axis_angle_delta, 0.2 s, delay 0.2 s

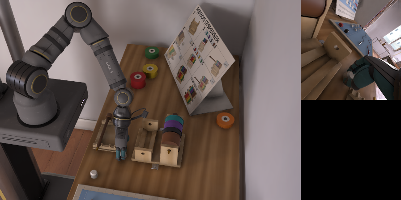R 365 -20 0, 0 0 -100, 0 -100 0, 16, tips 13 27 104, 17 55 105, 3 55 105. Base. Camera 599 -746 1024, -13 70 -70, 98 18 0

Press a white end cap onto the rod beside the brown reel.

position: 1.3 -3.4 4.8; rotation: 0.83 -0.38 0.41 10.2; gripper: 0.0; thumb: 0.2 2.3 -1.0; index: 0.0 -1.6 -0.6; middle: 0.1 -1.0 -0.4
